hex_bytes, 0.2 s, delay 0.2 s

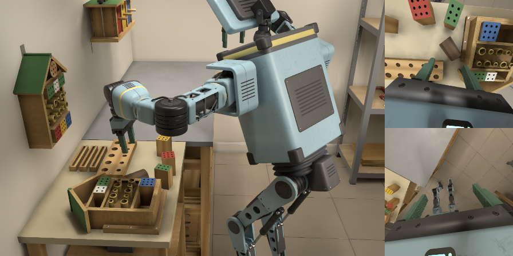R 188 490 1870, 0 100 0, 73 0 68, 110. L -244 713 1285, 12 99 -3, -23 -1 -97, 65. Base. Camera 1665, -1 45 89, 100 1 0

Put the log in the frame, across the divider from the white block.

80080080080080080000080E82B848857892646682800800800
